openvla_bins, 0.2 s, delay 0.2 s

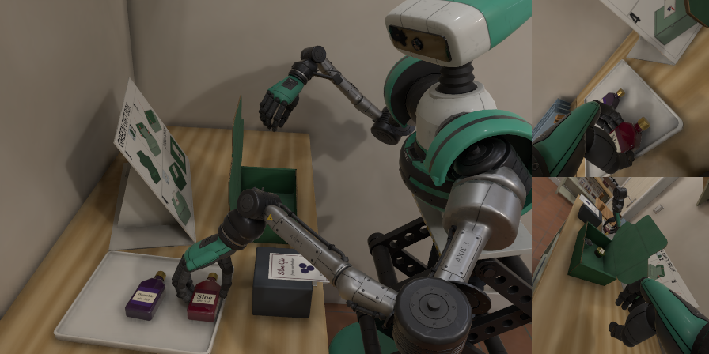R 33 -149 1351, -31 83 47, -51 27 -81, 30, tips 15 25 124, 21 69 125, 4 70 125, -12 70 122, -28 72 109. L -115 218 915, -1 93 37, 99 5 -10, 47, tips 16 -15 124, 21 -77 125, 4 -77 125, -13 -77 122, -27 -74 109. Base. Camera 671, 4 -87 -49

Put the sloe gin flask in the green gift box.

128 128 128 128 128 128 80 128 128 128 128 128 128 128 128 128 128 128 128 128 128 128 142 103 126 128 142 136 86 128 128 128 128 128 128 128 128 128 128 128 128 128 128 128 128 128 128
